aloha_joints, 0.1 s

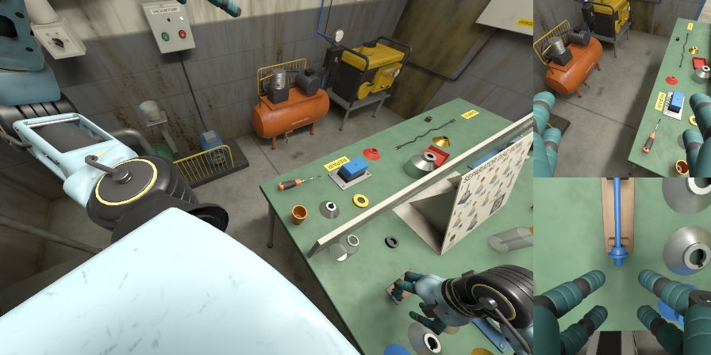R joints 41 51 -58 123 -119 98 -13, 373 -178 107, 0 -1 -100, -26 -96 1, 28, tips 19 -22 131, 19 22 131, -19 22 131, -19 -22 131. L joints 92 107 -21 124 -75 97 -60, 309 412 593, 83 11 -54, 12 -99 -1, 112, tips 19 66 131, 19 -66 131, -19 -66 131, -19 66 131. Torso joints 807. Base. Camera 102 55 638, 41 43 -80, 73 -69 0
[1.600, 1.869, -0.359, 2.169, -1.315, 1.697, -1.047, 1.00, 0.019, 0.066, 0.131, 0.019, -0.066, 0.131, -0.019, -0.066, 0.131, -0.019, 0.066, 0.131, 0.717, 0.885, -1.018, 2.151, -2.082, 1.711, -0.223, 0.25, 0.019, -0.022, 0.131, 0.019, 0.022, 0.131, -0.019, 0.022, 0.131, -0.019, -0.022, 0.131, 0.807, 0.000, 0.000, 0.000]

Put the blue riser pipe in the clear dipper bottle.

[1.600, 1.869, -0.358, 2.168, -1.315, 1.697, -1.047, 1.00, 0.019, 0.066, 0.131, 0.019, -0.066, 0.131, -0.019, -0.066, 0.131, -0.019, 0.066, 0.131, 0.701, 0.880, -1.035, 2.142, -2.107, 1.691, -0.222, 0.25, 0.019, -0.022, 0.131, 0.019, 0.022, 0.131, -0.019, 0.022, 0.131, -0.019, -0.022, 0.131, 0.807, 0.000, 0.000, 0.000]
